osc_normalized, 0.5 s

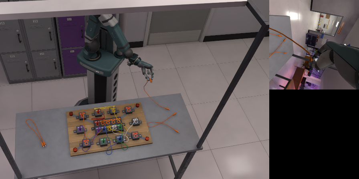R 105 506 336, 58 63 -52, -70 71 9, 0, tips 15 37 124, 16 58 125, 6 45 63. Base. Camera 1422 901 1846, -60 -23 -77, -46 88 10

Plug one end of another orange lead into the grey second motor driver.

[0.058, -0.140, -0.171, -0.307, 0.378, -0.253, 1.00, -0.006, -0.045, 0.019, -0.009, 0.042, 0.024, 0.000, -0.007, 0.013, 0.000, 0.000, 0.000]
